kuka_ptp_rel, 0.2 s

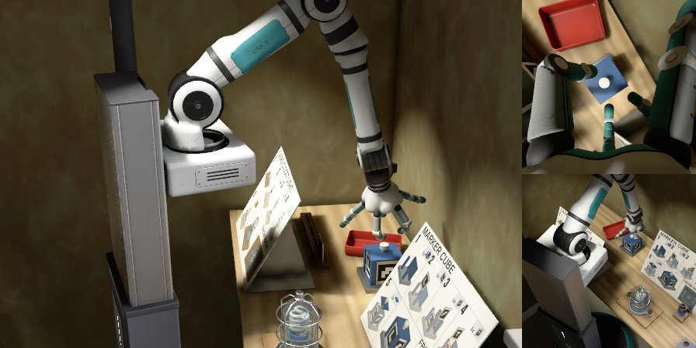R joints 10 47 119 103 17 -8, 565 -11 179, 34 23 -91, -17 -94 -30, 65, tips 0 -40 142, 110 -35 132, 24 33 142, -24 33 142, -113 -36 129. Torso joints 872. Base. Camera -295 -1444 994, 31 87 -38, 94 -34 -2

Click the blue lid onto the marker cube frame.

PTP_REL {A1 0.09, A2 -0.05, A3 0.76, A4 5.24, A5 1.10, A6 7.00}
GRIP(64.9)
